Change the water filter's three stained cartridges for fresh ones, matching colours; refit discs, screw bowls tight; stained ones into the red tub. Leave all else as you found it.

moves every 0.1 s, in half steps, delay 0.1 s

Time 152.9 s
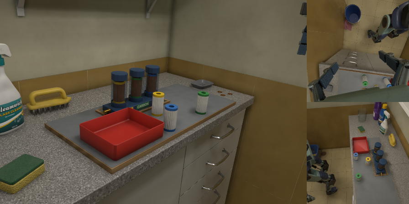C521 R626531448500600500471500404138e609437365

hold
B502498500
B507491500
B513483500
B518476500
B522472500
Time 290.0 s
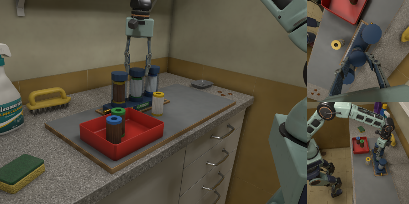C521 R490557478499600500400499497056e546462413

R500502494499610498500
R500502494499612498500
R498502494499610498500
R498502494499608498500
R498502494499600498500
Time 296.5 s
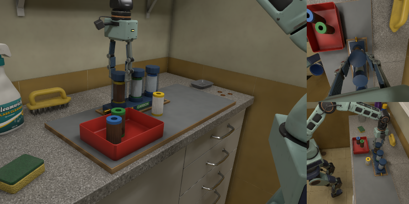C521 R476558461499600501410499544057e537462402

R499502496497386497500
R499502496497384497500
R501502496499384496500
R501502496499384496500
R501502496499386496500
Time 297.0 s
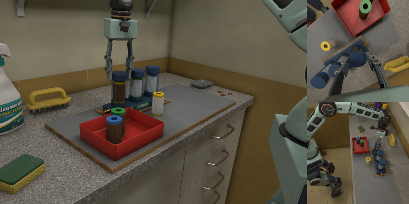C521 R475558461498600500421499439057e541462408

R501502496499384496500
R503502495499386498500
R503502495499384498500
R503502497499384498500
R505502496499386498500
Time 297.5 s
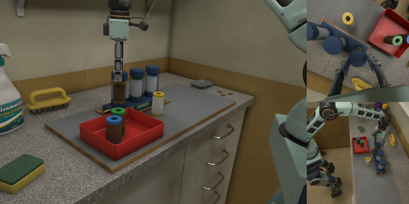C521 R475558461499600500518500402057e545463414

R505502496499386498500
R505502496499384498500e521508525
R506502498498384499500
R506502498498384499500
R504502499498384499500
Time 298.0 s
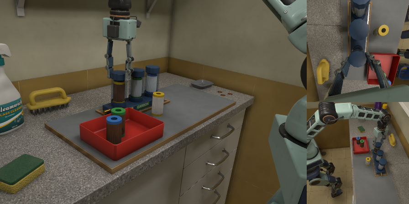C521 R475558460500600501596501471057e550464419

R504502501497386497500
R504502501497388497500
R502502501499402498500
R502502499499422498500
R502502499499448498500
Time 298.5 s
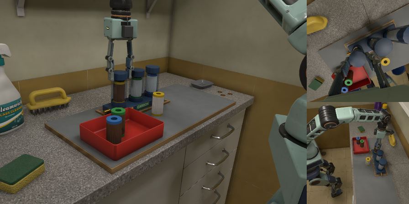C521 R476557460499600500573501568057e554467425

R502502499499470498500
R502502499499486498500
hold
hold
R501502498500502500513
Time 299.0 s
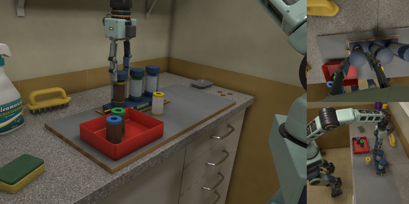C521 R476557461500600500552500585057e555468426

hold
hold
hold
R499500502500504500500
R497500503500528500500
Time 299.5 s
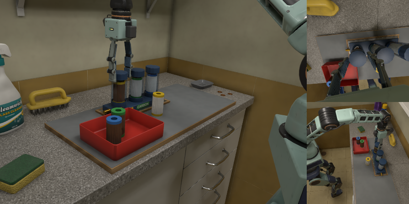C521 R476558460500600500553500585070e555468426

R496500501502556499500
R498500501502582499500
R500500500500602500500
R500500500500610500500
R500498500502610499500
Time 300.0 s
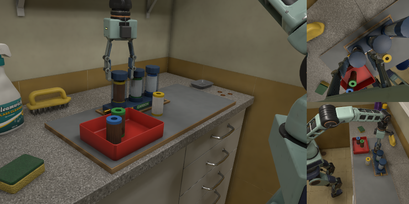C521 R476558461500600500591500541070e552467423

R500498500502610499500
R500500500502610499500
R500500500502610501500
R500500500501608502500
R500500500500610500500
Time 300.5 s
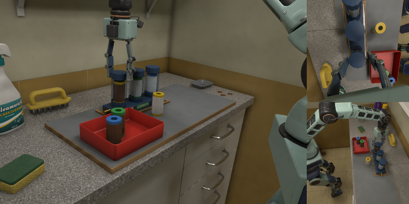C521 R476558461500600500586500449070e548464417

R498500501500610500500
R499500498502610499500e490496486
R502500499502610499500
R501500502500610500500
R498500501500610500500
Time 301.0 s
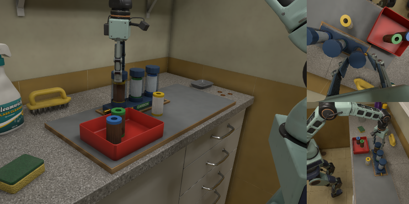C521 R476558461500600500489500401070e545463412

R500500500500610500500
R500500500502608499500
R500500500502610499500
R499500498501610502500
R500500500501610502500
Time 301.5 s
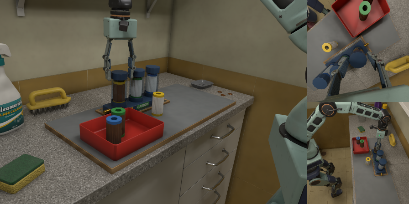C521 R475558461500600500408500460070e540463407

R500500500502610499500
R500502500502610499500
R500500500500608500500
R500500500500608500500
R500500500500610500500
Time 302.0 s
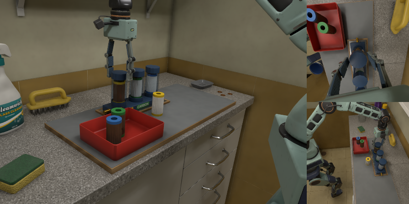C521 R475558460500600500420500560070e536463402

R500500500502610501500
R500500500502610499500
R500500500500610500500
R498500501500606500500
R500500500500594500500
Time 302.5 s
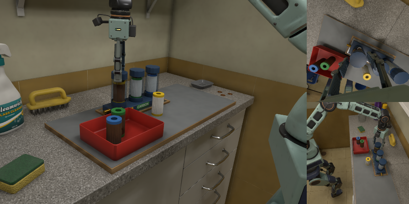C521 R475558461500600500512500599070e531465397

R499500498502576499500
R500500500502554499500
R500500500500534500500
R501500502500518500500
R500500500500508500477
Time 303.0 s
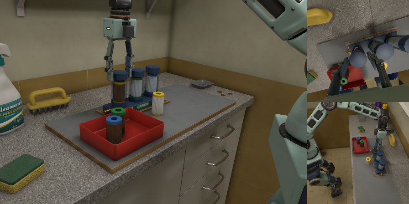C521 R475558460500600500569500572070e528467394

hold
hold
hold
hold
hold
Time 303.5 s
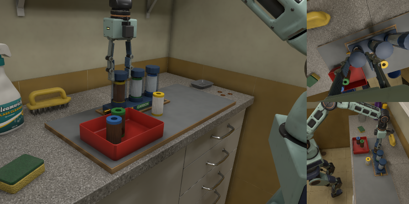C521 R476558461500600500572500570057e528467393

R498500501500496500500
R498500501500472500500
R500500500500444500500
R500500500500416500500
R499500498498396501500
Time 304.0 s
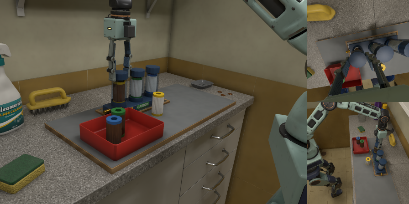C521 R476558461500600500555500583057e529466394

R499500498498388501500
R499500498498386501500
R499500498498388499500
R499500498498386499500
R499500498498388499500
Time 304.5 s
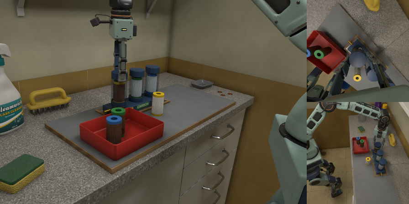C521 R476558461500600501456499590057e534463399

R499500496498386499500
R499500496498386499500
R501500496497388497500
R501500496497386497500
R501500496497386497500
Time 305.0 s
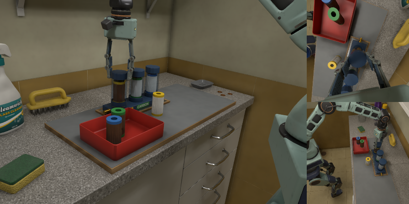C521 R475558461499600501401499515057e539462404

R501500496497388497500
R503500495499388496500e514504527
R503500497499386496500
R503500497499388496500
R503500497499388496500
